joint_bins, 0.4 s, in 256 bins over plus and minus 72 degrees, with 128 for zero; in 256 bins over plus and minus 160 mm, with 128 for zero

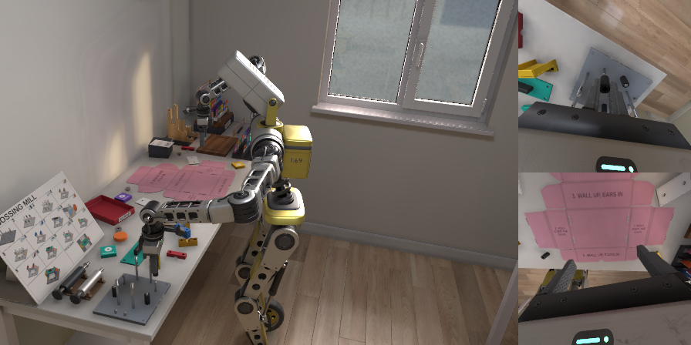R joints -7 127 -7 122 117 -60 25, 330 -370 231, 0 0 -100, 0 -100 0, 110. L joints 76 77 -88 89 87 -78 12, 415 465 114, 0 0 -100, 1 100 0, 17. Torso joints 449. Base. Camera 160 1677 1072, -5 -90 -44, -100 2 6

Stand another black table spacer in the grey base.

128 128 128 128 128 128 128 255 125 127 127 127 127 132 128 18 128 128 128 128
